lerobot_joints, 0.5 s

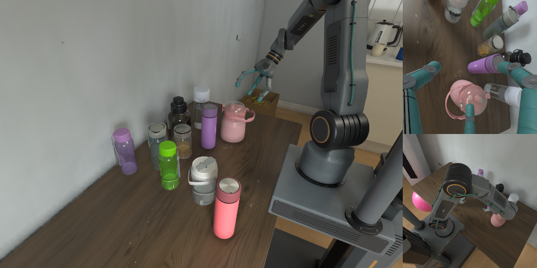R joints 53 18 117 20 74 -73, 394 -205 1056, 36 48 -80, 88 -46 12, 106, tips 0 -62 146, 52 30 146, -52 30 146. Torso joints 531. Camera 168 716 1477, 36 -74 -57, -89 -45 2
{"j1.pos": 53.3, "j2.pos": 18.5, "j3.pos": 117.2, "j4.pos": 19.9, "j5.pos": 73.8, "j6.pos": -73.4, "grip.pos": 74, "thumb_x.pos": 0.0, "thumb_y.pos": -61.8, "thumb_z.pos": 146.4, "index_x.pos": 52.3, "index_y.pos": 30.2, "index_z.pos": 146.5, "middle_x.pos": -52.3, "middle_y.pos": 30.2, "middle_z.pos": 146.5, "t1.pos": 531.0}

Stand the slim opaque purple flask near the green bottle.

{"j1.pos": 32.1, "j2.pos": 17.0, "j3.pos": 110.9, "j4.pos": 5.0, "j5.pos": 56.5, "j6.pos": -41.8, "grip.pos": 76, "thumb_x.pos": 0.0, "thumb_y.pos": -62.2, "thumb_z.pos": 145.9, "index_x.pos": 53.6, "index_y.pos": 30.8, "index_z.pos": 146.2, "middle_x.pos": -53.6, "middle_y.pos": 30.8, "middle_z.pos": 146.2, "t1.pos": 531.0}
